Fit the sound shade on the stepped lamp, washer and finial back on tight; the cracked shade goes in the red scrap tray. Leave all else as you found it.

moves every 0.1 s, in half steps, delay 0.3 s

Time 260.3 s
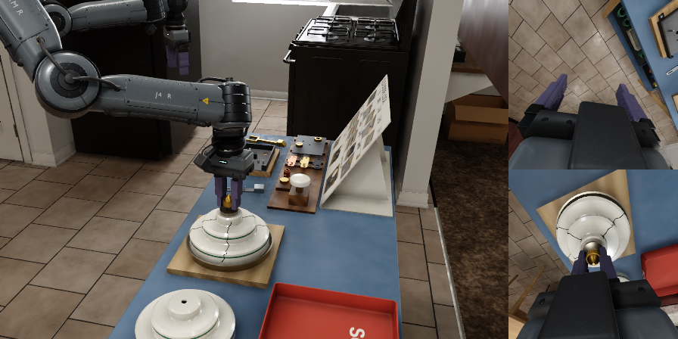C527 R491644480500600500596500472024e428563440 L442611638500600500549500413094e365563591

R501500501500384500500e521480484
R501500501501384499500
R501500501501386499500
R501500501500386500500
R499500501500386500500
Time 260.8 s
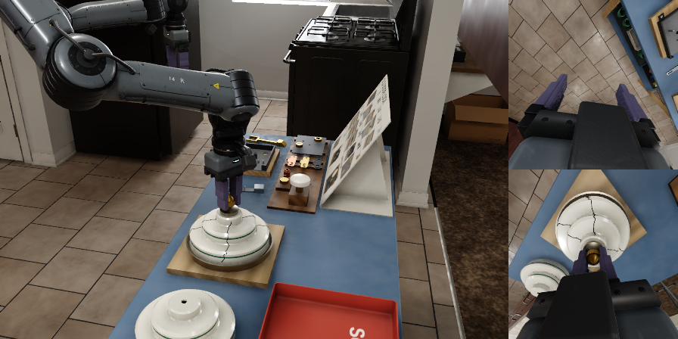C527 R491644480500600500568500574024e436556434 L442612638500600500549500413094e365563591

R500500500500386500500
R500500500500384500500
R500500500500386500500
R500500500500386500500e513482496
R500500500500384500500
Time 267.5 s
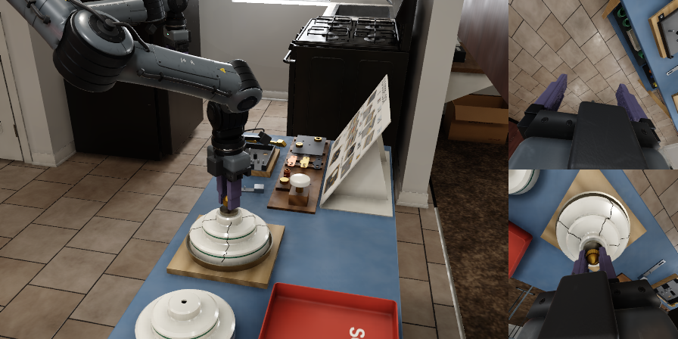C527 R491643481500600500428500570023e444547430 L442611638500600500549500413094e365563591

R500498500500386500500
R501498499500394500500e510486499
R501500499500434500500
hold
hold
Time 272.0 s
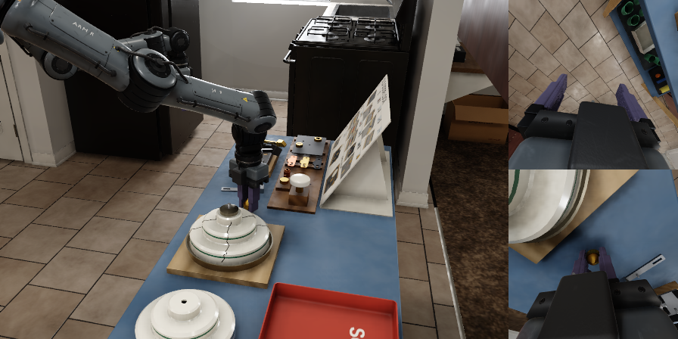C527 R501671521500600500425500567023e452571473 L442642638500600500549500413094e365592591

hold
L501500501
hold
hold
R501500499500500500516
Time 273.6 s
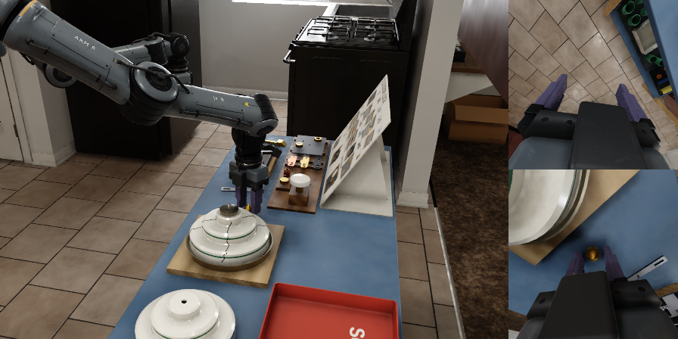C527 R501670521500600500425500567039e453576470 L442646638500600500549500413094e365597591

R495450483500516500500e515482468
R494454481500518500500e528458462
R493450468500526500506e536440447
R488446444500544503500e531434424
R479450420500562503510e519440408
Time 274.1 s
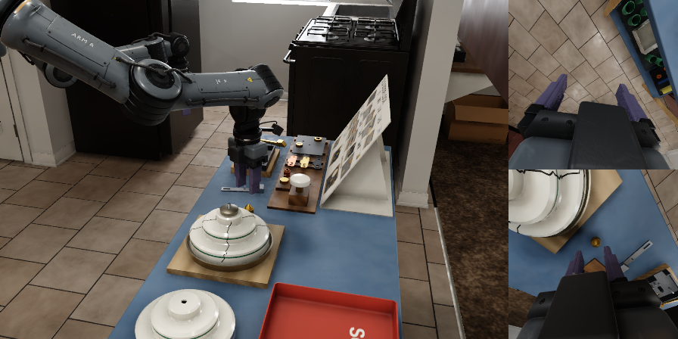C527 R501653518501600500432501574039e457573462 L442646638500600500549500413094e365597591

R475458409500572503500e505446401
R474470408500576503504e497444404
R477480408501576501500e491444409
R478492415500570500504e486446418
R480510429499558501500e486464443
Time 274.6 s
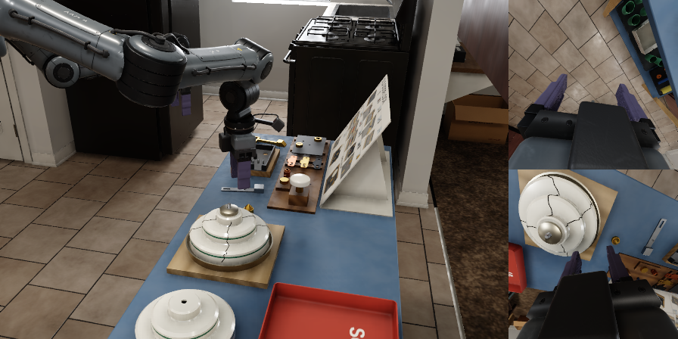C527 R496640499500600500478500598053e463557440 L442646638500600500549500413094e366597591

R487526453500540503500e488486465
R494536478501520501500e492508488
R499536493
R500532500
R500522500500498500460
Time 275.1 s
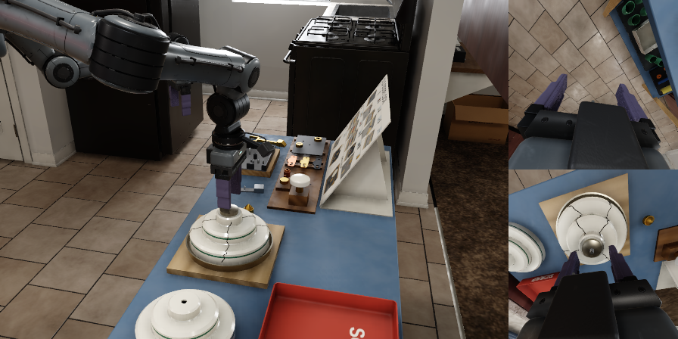C527 R491642481500600500531500595057e459546421 L442646638500600500549500413094e365598591

R500510500500500500460
R501500501500500500460
R501498501500500500460
R500500500500500500490
R500500500500500500490
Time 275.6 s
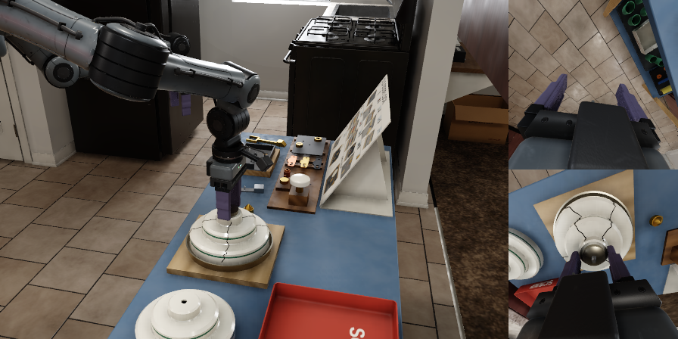C527 R491648480500600500532500595044e459549422 L442646638500600500549500413094e365597591

R500500500500500500490
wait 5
R500482500
R500464503
R500456508500502500500
R494458524500504500500e511476509
R491470553500508500500e522480537
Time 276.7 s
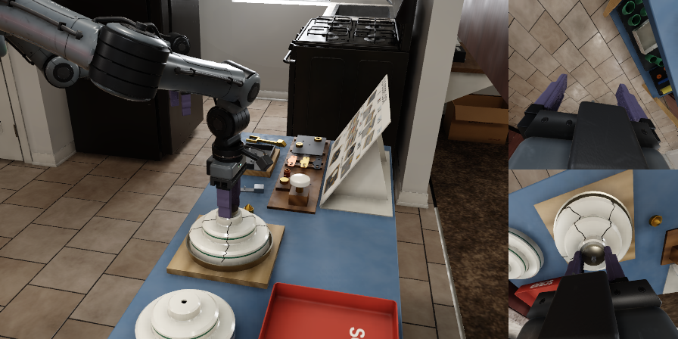C527 R491646481500600500532500595040e459548422 L442646638500600500549500413094e365597591

R489486574500514500500e529486560
R485502588500516500500e528498574
R486512593500518500500
R484522593500518500500
R484530590500516500500e515510589
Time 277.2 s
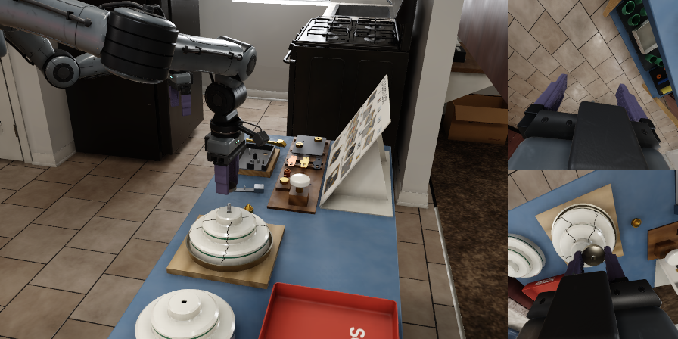C527 R489637491500600500538500593040e463543428 L442646638500600500549500413094e365598591

R487544581500514500500e508514584
R490556573501514499500e500530581
R488574556500512500500
R493584541501508499500
R497584524501504499500
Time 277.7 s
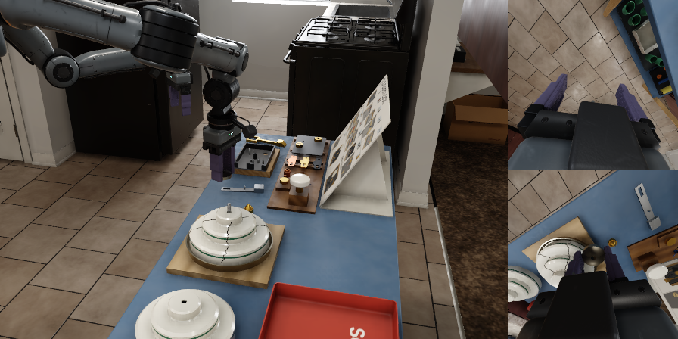C527 R485645516500600500552501585040e467547452 L442646638500600500549500413094e365597591

R498576510
R500560503
R500544500
R500532500
R500524500
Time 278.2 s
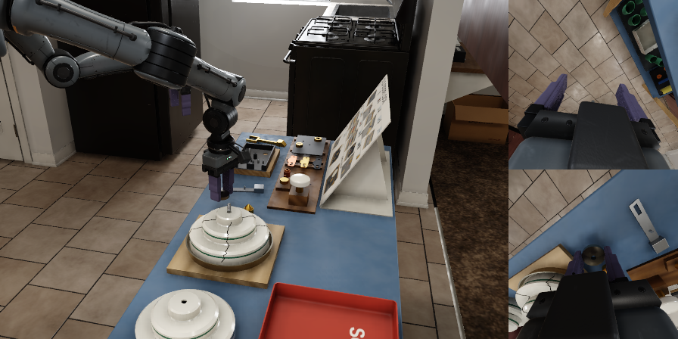C527 R484666526500600500558500582040e463559467 L442646638500600500549500413094e365597591

R500512500
hold
hold
hold
R500500500500502500514
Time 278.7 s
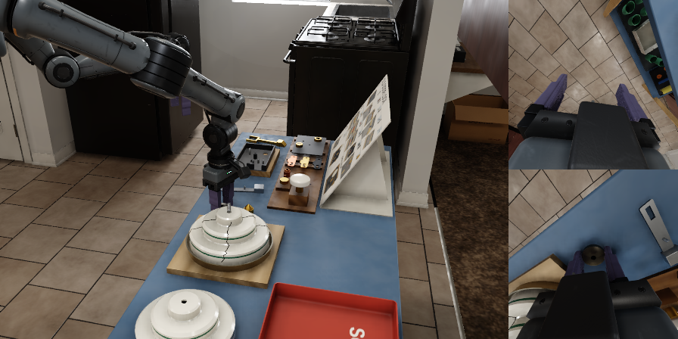C527 R484675526500600500558500582040e461564470 L442646638500600500549500413094e365597591

hold
hold
hold
hold
hold
R500492500
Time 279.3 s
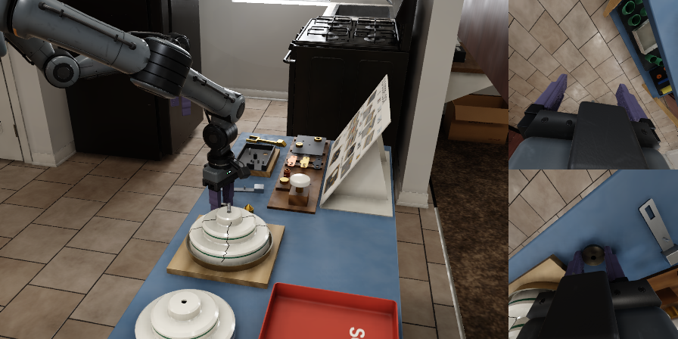C527 R484675526500600500558500581040e461564470 L442646638500600500549500413094e365597591

R500476500
R502460490501510501503
R504452475503530503500
R507448459505550506500
R506444449508564509500
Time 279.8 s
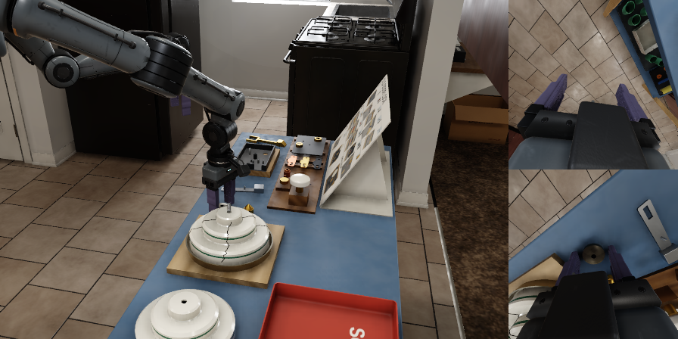C527 R483672526500600500558500581054e462563468 L442646638500600500549500413094e365597591

R507444442511572509504
R509446441514576506500
R509446441514578504503
R512448441514578504500
R512448441514576501503
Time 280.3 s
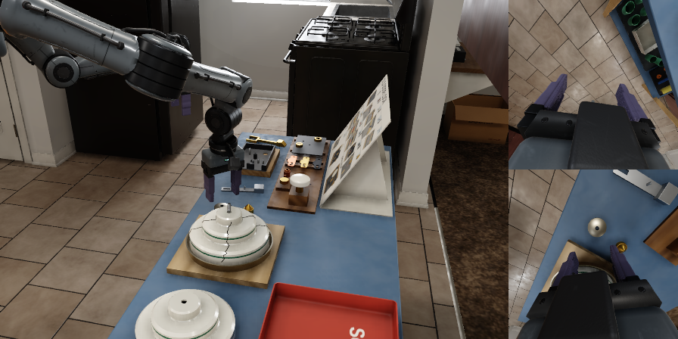C527 R485657515497600508590500544061e464558447 L442646638500600500549500413094e365597591

R513448440513576499500
R513454440513578496503
R515460438513578494500
R515472441510572493503e469466439
R513490448510564493500e473476455
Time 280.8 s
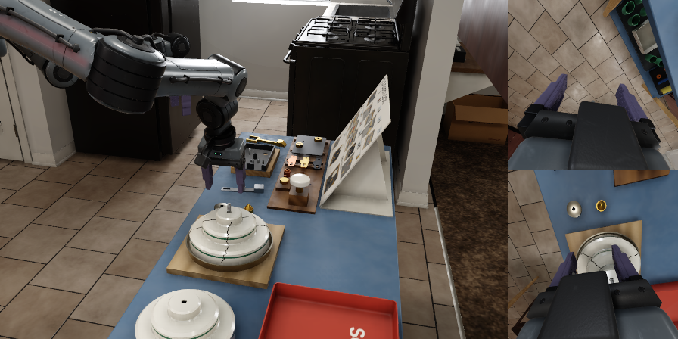C527 R488642498507598521596499471067e456552420 L442646638500600500549500413094e365597591

R511514461507550493500
R504542472504532496500
R504554483501518499500
R502550493
R500542500
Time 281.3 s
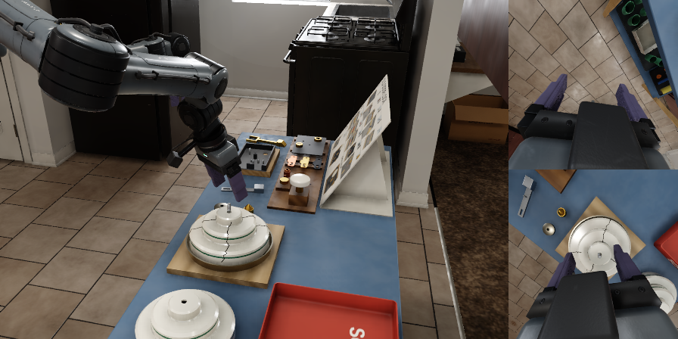C527 R492638484527594519559500420073e448547405 L442646638500600500549500413094e365597591

R500532500
R500520500499500499460
R500508500500500497460
R500502500501500499460
hold
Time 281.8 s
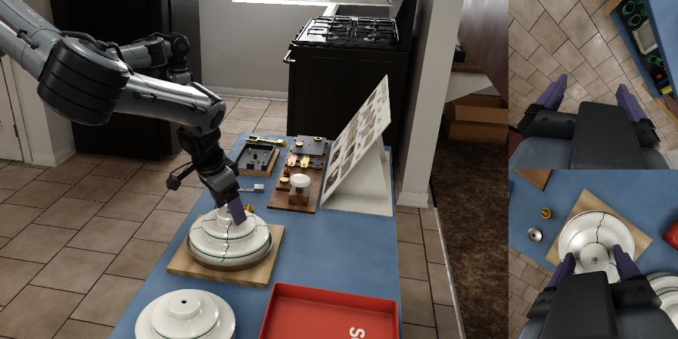C527 R492650481528594518553500415073e447551406 L442646638500600500549500413094e365597591

R500498500500500500460
R499498501500500500460
R501498501499500501490
R501498501499500501490
R500500500500500500490
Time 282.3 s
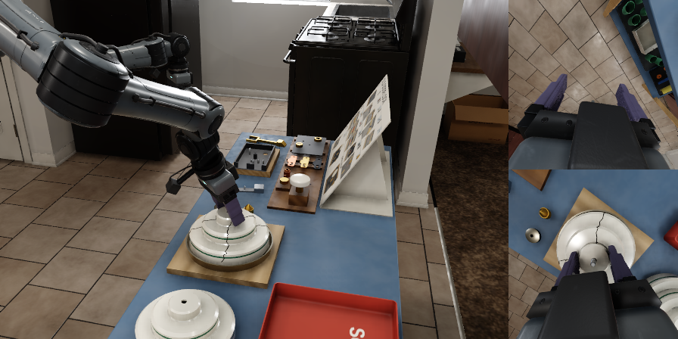C527 R492651481530594518553500415056e447552406 L442646638500600500549500413094e365597591

hold
hold
hold
hold
hold
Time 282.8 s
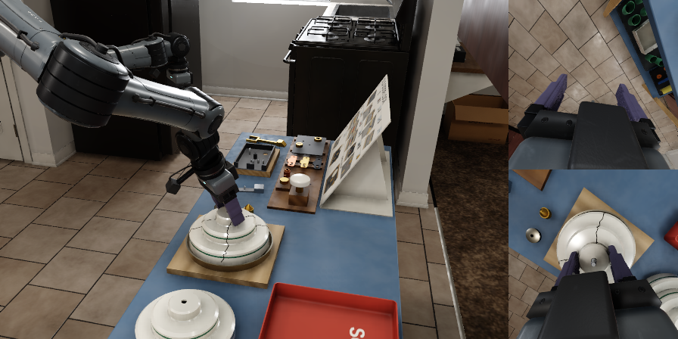C527 R492651481530594518553500415056e447552406 L442646638500600500549500413094e365597591

hold
R500480500
R500458500
R501432501
R501416499
R505408493
R514410482500504500500
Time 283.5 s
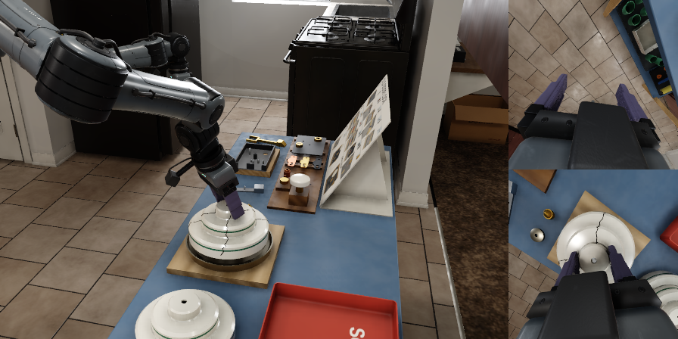C527 R492645482529594518553500415056e447550405 L442646638500600500549500413094e365597591

R529430458500510500500
R542452433500514500500
R550474415500516500500
R555492411500518500500
R555504411499520499500
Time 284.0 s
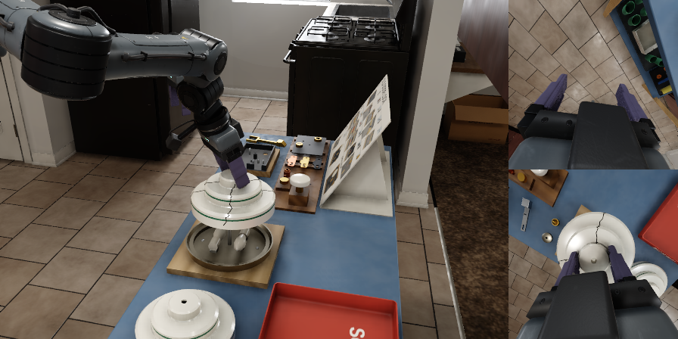C527 R496624475530594516548500412056e445541400 L442646638500600500549500413094e365597591

R552510411499520499500
R552514411500518500500
R553516409500518500500
R553516409499518499500
R553516412499518499500
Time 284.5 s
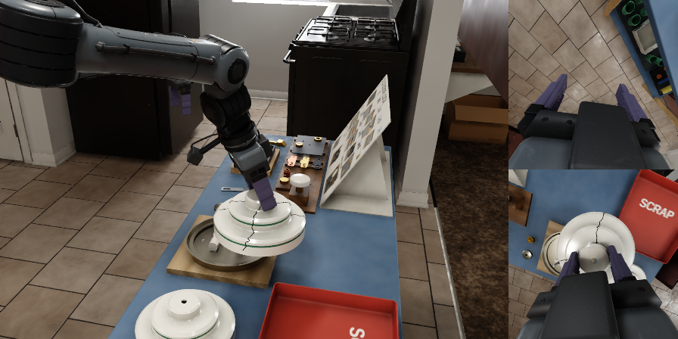C527 R511624450532594511532500405056e439535393 L442646638500600500549500413094e365597591

R552518414500518500500
R552522414500518500500e512504511
R550528415499518499500e517512517
R550532418500518497500
R538544428500516500500
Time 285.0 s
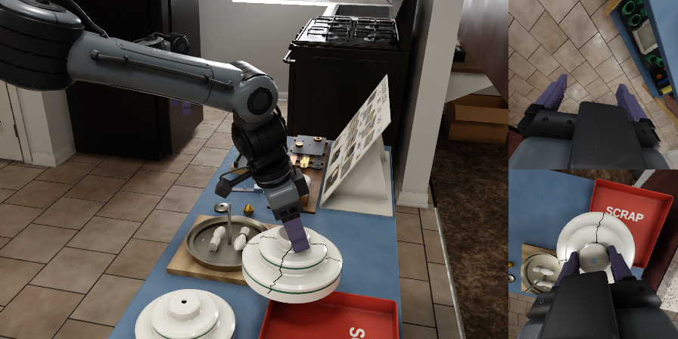C527 R525630426533594505516500401056e439536393 L442646638500600500549500413094e365597591

R530544446499512499500
R519542470
R509534486500502500500
R503518495
hold
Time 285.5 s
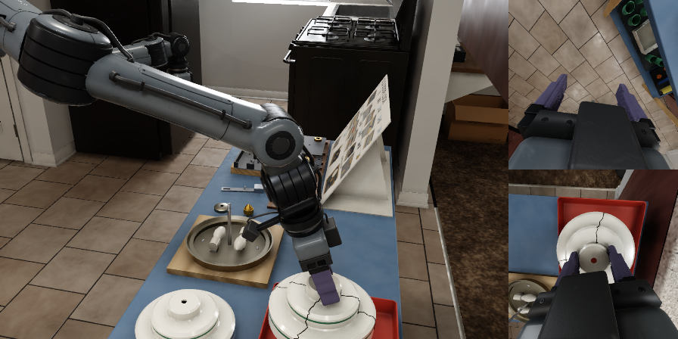C527 R536641407534594501502500400056e445543400 L442646638500600500549500413094e365598591

hold
hold
R499516501
R499534501
R499542501
R500540500
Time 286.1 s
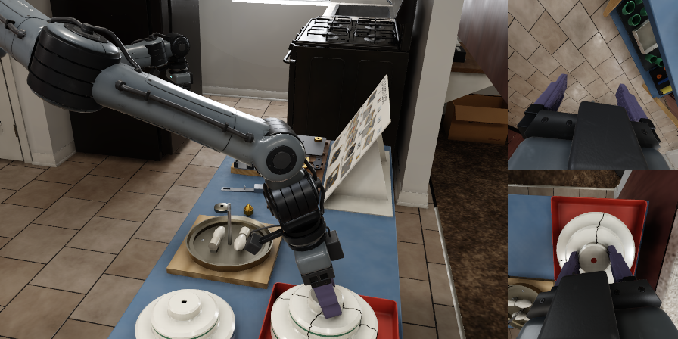C527 R537645406534594501501500400056e446546402 L442646638500600500549500413094e365598591

R501532499
R501522499
R500510500
hold
R500498500
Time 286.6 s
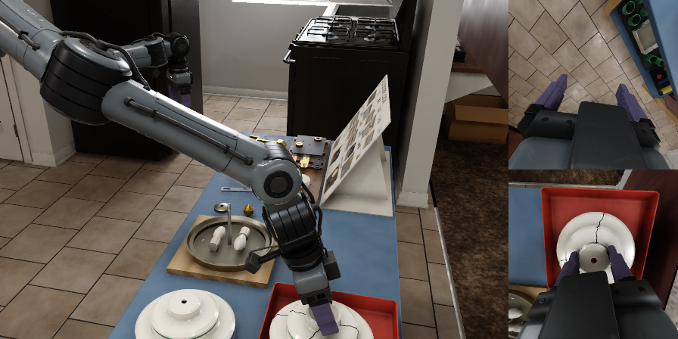C527 R536655406534594501501500400056e448552407 L442646638500600500549500413094e365598591

hold
R500500500500502500518
hold
hold
hold
hold
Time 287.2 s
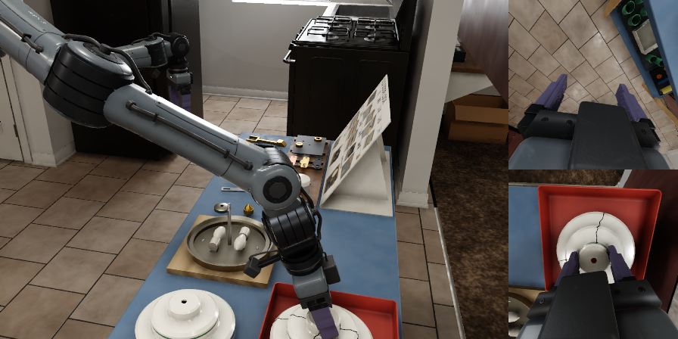C527 R536657406535594500501500400056e448553408 L442646638500600500549500413094e365598591

hold
R500498500
R500482500
R499464501499498501500
R483456502500494503500
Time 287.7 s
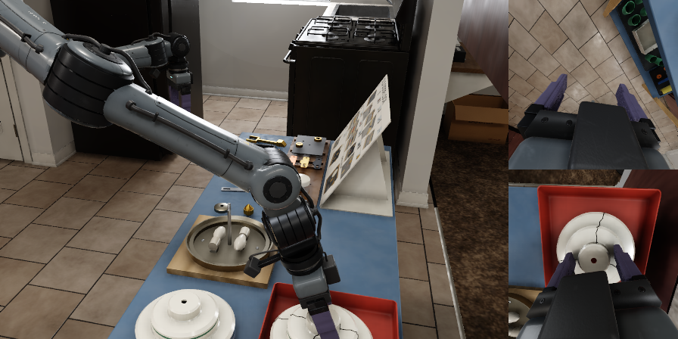C527 R536657406535594500501500400074e448553408 L442646638500600500549500413094e365598591

R463458506501490507500
R433468512499484511500
R410482516499476514503
R397494517499472517500
R393500518498472518500
